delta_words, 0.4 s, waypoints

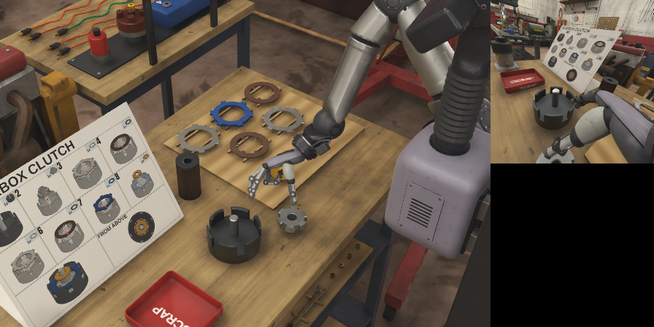R 61 998 994, -14 78 -61, -98 -2 20, 79, tips 13 -7 104, 20 85 105, 5 85 105, -9 34 56. Base. Camera 1938, 0 67 74, 100 0 0

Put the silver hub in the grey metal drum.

R right 40 down 24 away 12 tipnear 21 cw 18 tipleft 7t500500500i500500500r500500500 B500500500
